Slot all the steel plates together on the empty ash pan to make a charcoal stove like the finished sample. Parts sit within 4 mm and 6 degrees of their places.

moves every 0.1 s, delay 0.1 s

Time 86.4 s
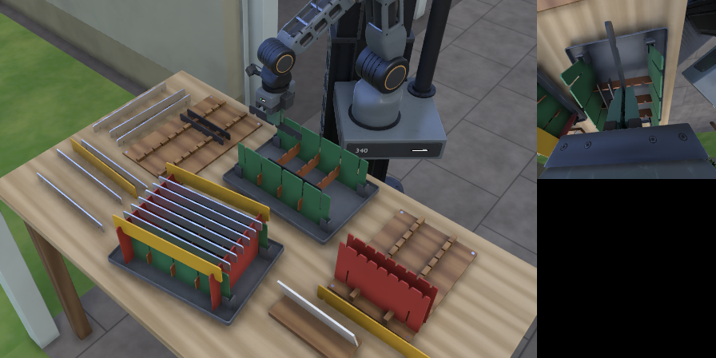C546 R508746545499600500565500576003e571662589

R530515461500500499500
R524520469
R515521480
R507518491
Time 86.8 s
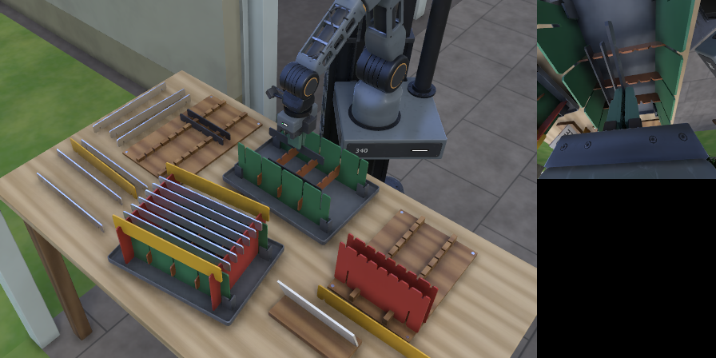C546 R520752529500600500565500576003e570663584

R502510497
hold
hold
hold
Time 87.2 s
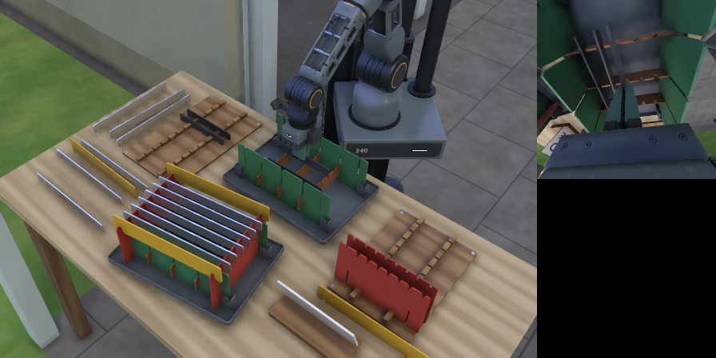C546 R522757526500600500565500576003e569664581

hold
R500504500
R501509499
R502511499500500501500
R502510499
R501510500
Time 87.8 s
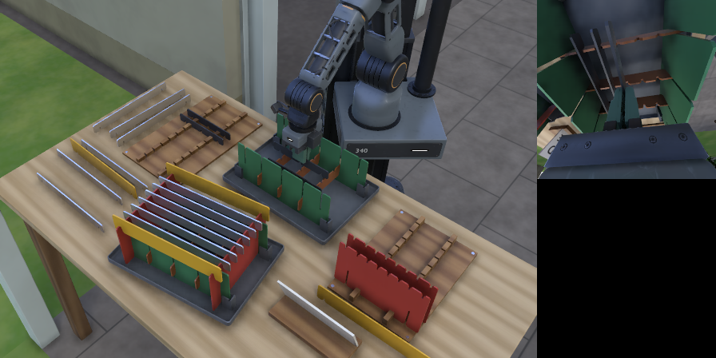C546 R522760526500600500565500576003e568664580

R500510500
R500510500499500500500
R501511500
R500512500
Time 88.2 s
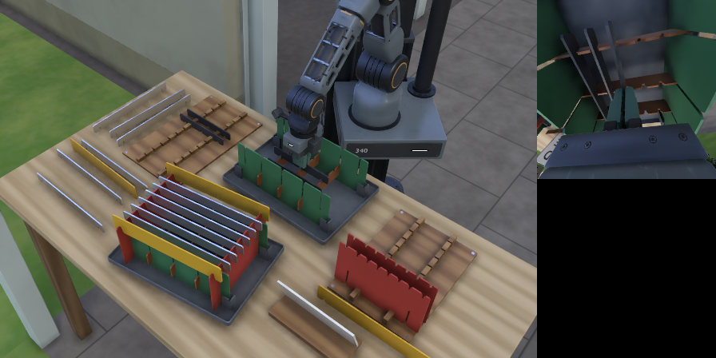C546 R523764526499600499565501576003e567665578

R500511500500500500510
R500506500
hold
hold
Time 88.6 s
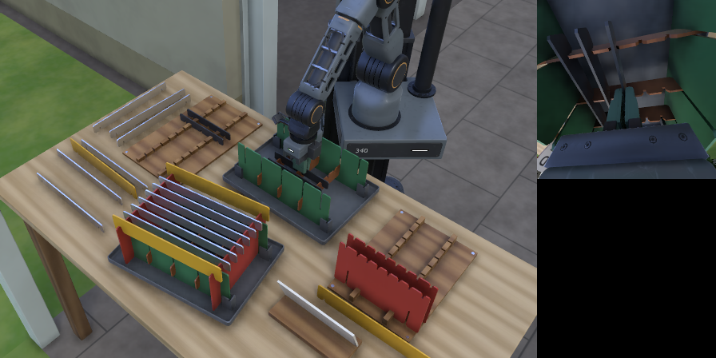C546 R523769526500600499565501576003e565666576

hold
hold
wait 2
R500491500
R500480500
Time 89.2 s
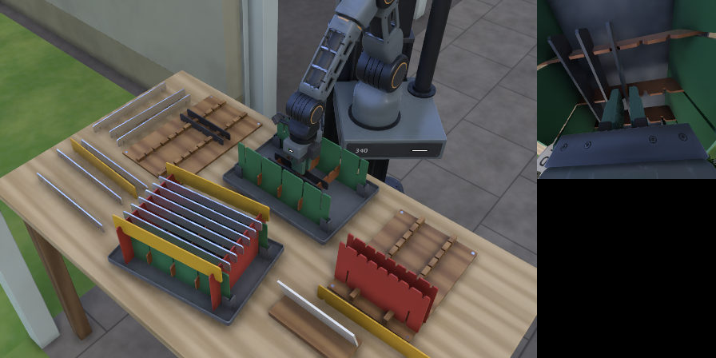C546 R523769526499600499565501576012e565666576

R500468500
R499463500
R497468502
R493478506500500500523
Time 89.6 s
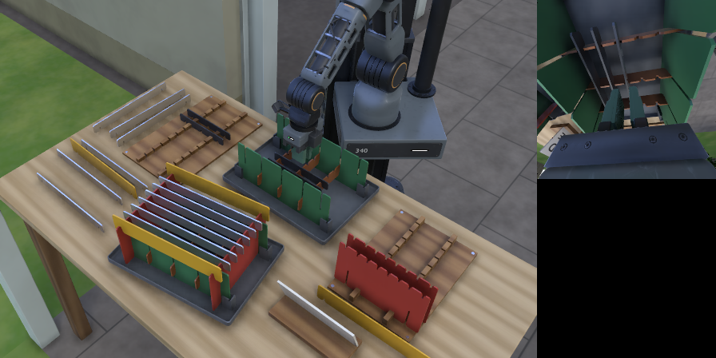C546 R523757526499600499565501576013e569663581

R484491515
R474501524
R466508531
R462511535501500500500
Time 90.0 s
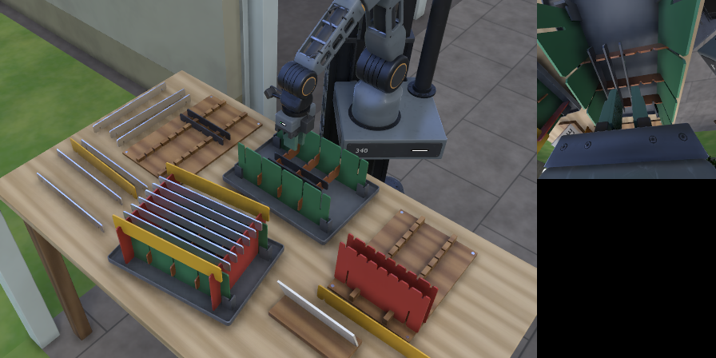C546 R516751532499600499565501576022e570663585

R460511537501500500500
R460511537
R461511536
R461511536
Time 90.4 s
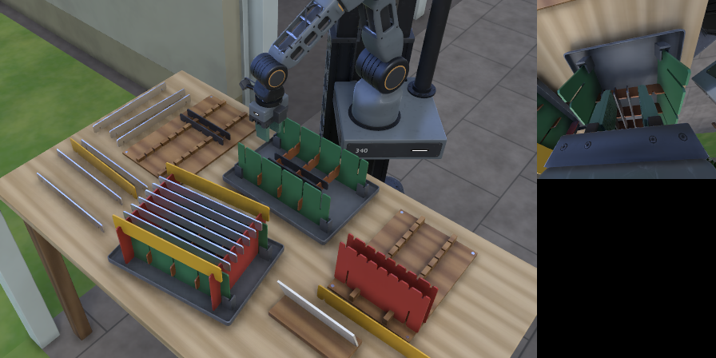C546 R499756547500600499565501576036e562664585

R461511537
R460511537
R460511536
R461511535501500500500
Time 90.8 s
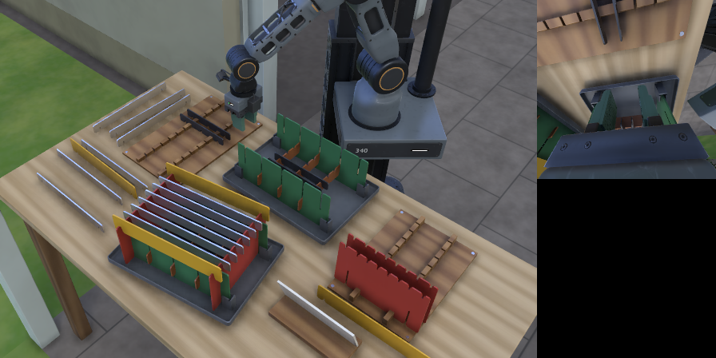C546 R483760563500600499565500576036e552668586

R464510533
R469509529
R477507521
R485504513
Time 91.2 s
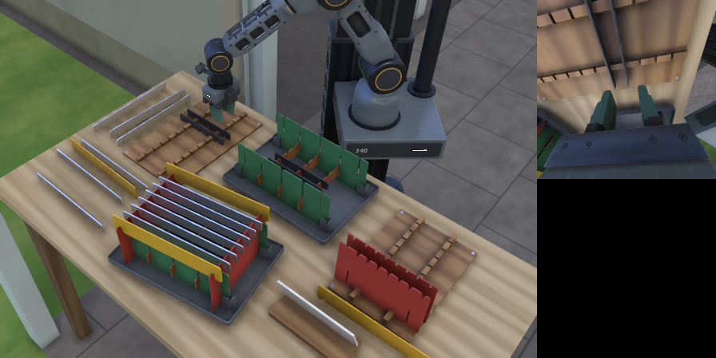C546 R468765577501600500565500576036e540674589

R492502506
hold
hold
hold
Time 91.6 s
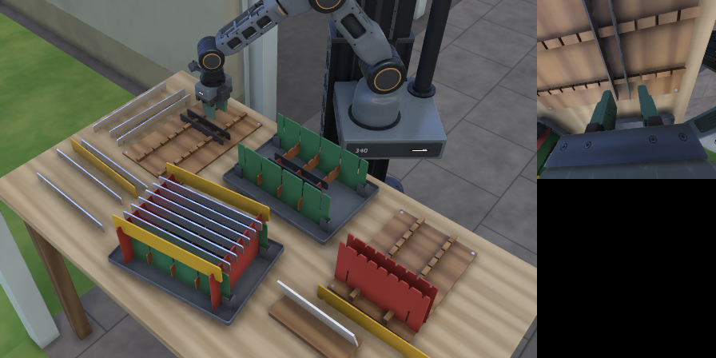C546 R464766581500600500565500576036e537676590

hold
R496504504500500500480
R490509508
R485516512499500500500
R484520513
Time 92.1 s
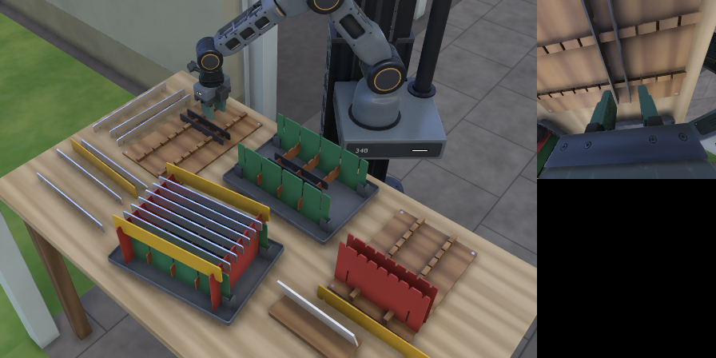C546 R462768583500600500565500576036e535677591

R488521511
R493520506
R498517502
R500514500
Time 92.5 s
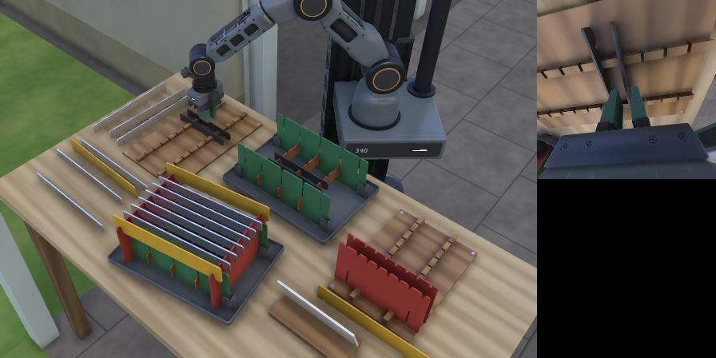C546 R456776587500600499565500576016e528683592

R500508500
hold
hold
R501499500500500500484
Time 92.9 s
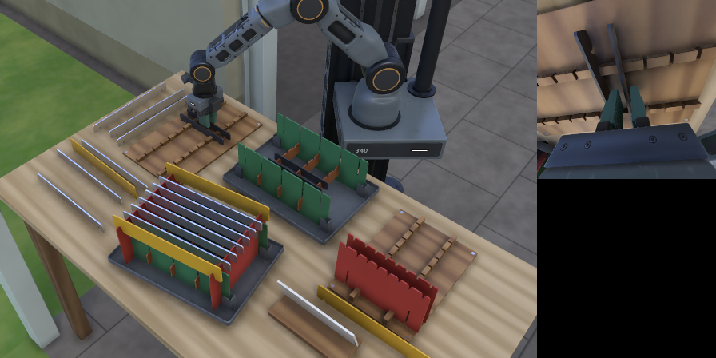C546 R456780587500600499565500576016e527684592

hold
R500500500
hold
hold
hold
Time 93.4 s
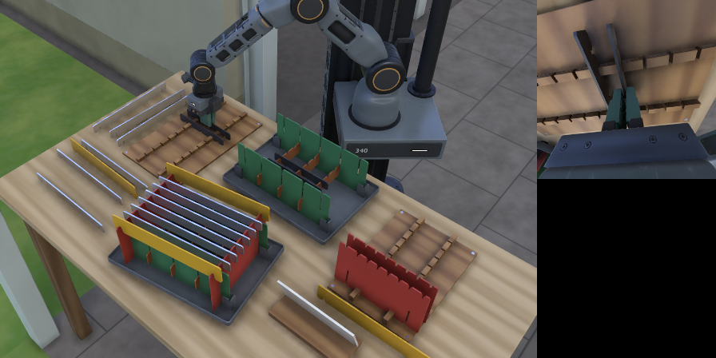C546 R456780587500600500565500576003e527684592

R500499500
R500495500
R500489500
R500485500
